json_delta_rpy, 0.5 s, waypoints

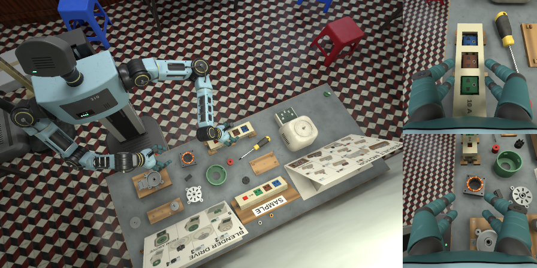R 400 195 946, 0 67 -75, 100 0 0, 49, tips 19 -33 131, 19 32 131, -19 32 131, -19 -32 131. L 400 555 860, 0 66 -75, 100 0 0, 51, tips 19 33 131, 19 -34 131, -19 -34 131, -19 34 131. Base. Camera 737 246 2043, -32 13 -94, 41 91 -1

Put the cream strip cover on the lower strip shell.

{"right": {"position": {"x": 0.1, "y": 0.0, "z": 0.0}, "grip": 0.44, "thumb": {"thumb_x": 0.0, "thumb_y": -0.2, "thumb_z": 0.0}, "index": {"index_x": 0.0, "index_y": 0.3, "index_z": 0.0}, "middle": {"middle_x": 0.0, "middle_y": -0.2, "middle_z": 0.1}, "ring": {"ring_x": 0.0, "ring_y": 0.2, "ring_z": 0.1}}, "left": {"position": {"x": -0.4, "y": 0.6, "z": -13.0}, "rotation": {"roll": -0.3, "pitch": 0.0, "yaw": -0.1}, "thumb": {"thumb_x": 0.0, "thumb_y": 0.1, "thumb_z": 0.2}, "index": {"index_x": 0.0, "index_y": 0.0, "index_z": 0.1}, "middle": {"middle_x": 0.0, "middle_y": 22.0, "middle_z": -5.0}, "ring": {"ring_x": 0.0, "ring_y": -20.5, "ring_z": -4.3}}}
